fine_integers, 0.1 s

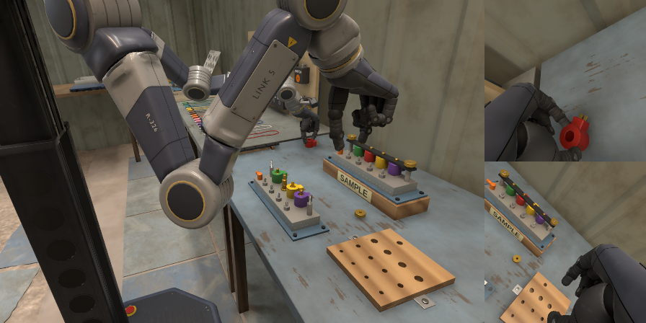R 442 -353 251, 0 0 -100, 99 17 0, 23, tips 15 21 124, 15 73 125, 7 44 74, -10 40 66, -21 39 59. L 701 197 31, 0 0 -100, -95 -30 0, 15, tips 15 -25 124, 15 -66 125, 7 -44 71, -10 -40 63, -21 -39 57. Base. Camera 130 -728 425, 28 87 -41, 94 -33 -5
44176,-35344,25148,-20224,-24011,-1,2252,1537,2101,12410,1523,7345,12533,664,4361,7373,-1008,3990,6586,-2134,3874,5931,70097,19696,3073,25313,-18524,14,1470,1499,-2532,12419,1549,-6613,12507,663,-4391,7145,-982,-4009,6337,-2093,-3933,5750,0,0,0

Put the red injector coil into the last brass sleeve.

44144,-35352,25163,-20219,-24005,15,2244,1521,2114,12410,1523,7340,12530,663,4352,7296,-1013,3981,6583,-2106,3878,5939,70110,19706,4290,25313,-18527,17,8,1697,-4301,11925,1766,-5031,12025,661,-4393,6911,-985,-4014,6125,-1993,-3933,5450,-1,-10,2
